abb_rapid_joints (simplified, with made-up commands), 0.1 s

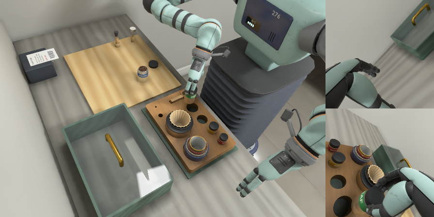R joints 71 37 -70 130 68 -103 105, 377 10 908, 1 0 -100, 86 52 1, 33, tips 12 16 104, 20 61 105, 4 62 105. L joints 46 101 -39 118 91 -63 61, 480 382 1000, 0 0 -100, -100 0 0, 81, tips 13 10 103, 18 -89 104, 3 -89 105. Torso joints 233. Base. Camera 815 417 1529, -37 -49 -79, -85 53 8
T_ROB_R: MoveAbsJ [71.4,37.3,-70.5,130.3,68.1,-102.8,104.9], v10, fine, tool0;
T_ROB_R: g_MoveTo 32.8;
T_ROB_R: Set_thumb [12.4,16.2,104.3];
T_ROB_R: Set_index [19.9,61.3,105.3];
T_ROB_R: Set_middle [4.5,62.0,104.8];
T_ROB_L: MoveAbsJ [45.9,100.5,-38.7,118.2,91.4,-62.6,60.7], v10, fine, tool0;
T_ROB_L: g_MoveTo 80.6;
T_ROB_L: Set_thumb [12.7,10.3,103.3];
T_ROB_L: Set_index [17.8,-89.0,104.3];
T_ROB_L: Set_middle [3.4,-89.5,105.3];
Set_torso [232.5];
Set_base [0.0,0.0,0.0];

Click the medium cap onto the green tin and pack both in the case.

T_ROB_R: MoveAbsJ [72.6,28.4,-72.7,124.3,65.6,-102.9,104.6], v400, fine, tool0;
T_ROB_R: g_MoveTo 17.8;
T_ROB_R: Set_thumb [14.0,41.2,97.2];
T_ROB_R: Set_index [18.3,49.7,102.0];
T_ROB_R: Set_middle [4.9,49.8,100.9];
T_ROB_L: MoveAbsJ [45.9,100.6,-38.7,118.3,91.4,-62.5,60.6], v10, fine, tool0;
Set_base [0.1,0.1,0.0];
